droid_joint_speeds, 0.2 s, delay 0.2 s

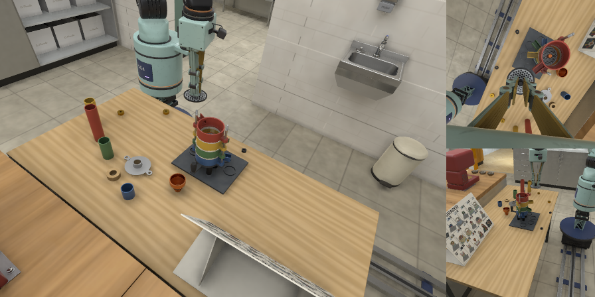R joints -55 32 93 0 55 -53, 486 647 290, 0 0 -100, 95 31 0, 14. Torso joints 83. Base. Camera 1126 1112 774, -64 -32 -70, -54 83 11

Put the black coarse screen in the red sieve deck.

[-0.02, 0.37, -0.72, 0.00, 0.35, 0.02, 0.96, 0.000, 0.000, 0.000, 0.00]
